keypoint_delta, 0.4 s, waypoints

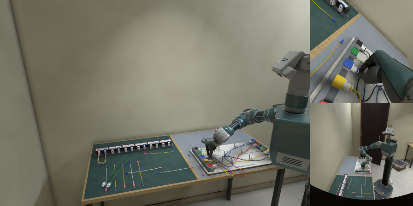R 341 707 1102, 2 100 0, -21 0 98, 0, tips 12 44 124, 17 51 125, 6 45 63, -10 42 56, -22 41 51. Base. Camera 745, -1 29 96, 100 2 0

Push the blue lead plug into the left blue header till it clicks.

R502501501499499489494499507t503484501i498514500m500499509r500498508l501498506 B500500502
